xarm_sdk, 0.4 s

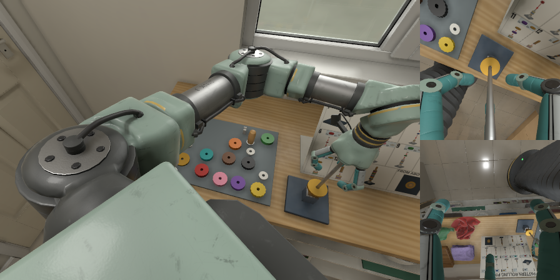R 385 -401 464, 0 0 -100, 0 100 0, 142, tips 0 -82 147, 71 41 147, -71 41 147. L 502 29 202, 0 0 -100, 100 -3 0, 58, tips 0 37 139, 32 -19 139, -32 -19 139. Base. Head 48 52. Camera 76 53 694, 40 45 -79, 74 -67 0
right.set_servo_cartesian([385.3, -401.4, 464.4, 179.9, 0.0, 179.9])
right.set_gripper_position(850)
right.move_thumb(0.0, -81.8, 146.7)
right.move_index(70.7, 40.8, 146.7)
right.move_middle(-70.7, 40.8, 146.7)
left.set_servo_cartesian([502.1, 29.0, 202.2, 179.9, 0.2, 88.0])
left.set_gripper_position(349)
left.move_thumb(0.0, 37.3, 139.0)
left.move_index(32.3, -18.6, 139.3)
left.move_middle(-31.9, -18.7, 139.1)
base.move(0.0, 0.0, 0.0)
head.move(48.1, 52.5)

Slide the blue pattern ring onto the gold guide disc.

right.set_servo_cartesian([385.3, -401.3, 464.4, 179.9, 0.0, 179.9])
left.set_servo_cartesian([499.5, 39.3, 207.6, 179.9, 0.2, 88.0])
left.set_gripper_position(370)
left.move_thumb(0.0, 39.3, 141.0)
left.move_index(33.3, -19.6, 141.3)
left.move_middle(-33.9, -19.7, 141.1)
base.move(0.0, -0.2, 0.0)
